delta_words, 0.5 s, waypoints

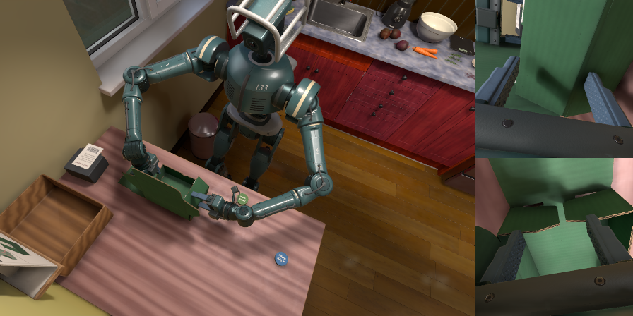R -269 965 465, 11 99 -5, 40 0 92, 70. L -68 935 367, -85 34 40, 31 94 -14, 75. Base. Camera 1047, 8 85 52, 100 -9 0

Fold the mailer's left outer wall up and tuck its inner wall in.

R down 19 away 4 tipaway 3 tipright 1 L left 2 down 16 near 1 tipnear 2 tipright 4 close 21 B500500500
